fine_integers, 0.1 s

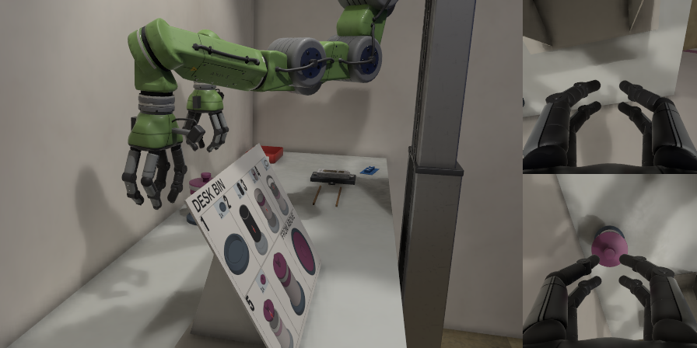R 484 157 211, 0 1 -100, -99 17 0, 27, tips 18 -22 147, 18 22 146, -18 22 146, -18 -21 147. L 416 610 211, 6 -1 -100, 21 98 0, 26, tips 19 21 146, 18 -21 147, -18 -21 147, -18 21 146. Base. Camera 61 1347 465, 21 -94 -26, -97 -22 2
48389,15666,21147,-20230,24012,84,2721,1841,-2160,14689,1842,2161,14641,-1842,2152,14640,-1842,-2142,14650,41633,61024,21109,3190,30686,-17,2598,1882,2059,14620,1842,-2138,14663,-1842,-2123,14697,-1842,2110,14634,0,0,0

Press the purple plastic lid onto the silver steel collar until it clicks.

done
